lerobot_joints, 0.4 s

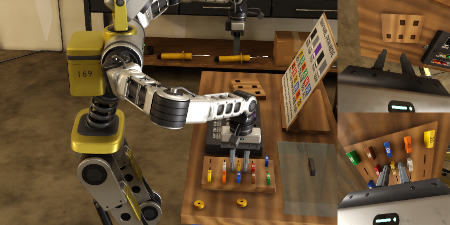R joints 103 66 -117 114 -91 74 -36, 391 -300 38, 0 0 -100, -99 13 0, 26. L joints 109 60 -101 94 -80 94 -154, 460 327 168, 0 0 -100, -13 -99 0, 39. Torso joints 428. Base. Camera 160 -1653 913, 2 89 -46, 100 -2 0
{"right_j1.pos": 103.3, "right_j2.pos": 66.1, "right_j3.pos": -116.8, "right_j4.pos": 113.7, "right_j5.pos": -91.0, "right_j6.pos": 74.5, "right_j7.pos": -35.8, "right_grip.pos": 23, "left_j1.pos": 108.7, "left_j2.pos": 59.7, "left_j3.pos": -101.1, "left_j4.pos": 93.8, "left_j5.pos": -80.5, "left_j6.pos": 94.4, "left_j7.pos": -154.0, "left_grip.pos": 35, "t1.pos": 427.6, "forward.pos": 0.0, "left.pos": 0.0, "turn_left.pos": 0.0}

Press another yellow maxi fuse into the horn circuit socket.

{"right_j1.pos": 103.4, "right_j2.pos": 66.1, "right_j3.pos": -116.7, "right_j4.pos": 113.7, "right_j5.pos": -90.9, "right_j6.pos": 74.6, "right_j7.pos": -36.3, "right_grip.pos": 0, "left_j1.pos": 108.7, "left_j2.pos": 59.7, "left_j3.pos": -101.1, "left_j4.pos": 93.8, "left_j5.pos": -80.5, "left_j6.pos": 94.4, "left_j7.pos": -154.0, "left_grip.pos": 35, "t1.pos": 427.6, "forward.pos": 0.0, "left.pos": 0.0, "turn_left.pos": 0.0}
